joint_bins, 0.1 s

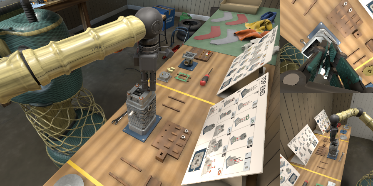R joints 122 44 75 100 -66 -94 -141, 723 -190 238, 0 0 -100, 25 -97 0, 7. Torso joints 464. Base. Camera 877 -678 655, -27 70 -66, 94 33 -4

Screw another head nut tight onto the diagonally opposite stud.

130 127 124 128 129 130 162 0 128 128 128 128
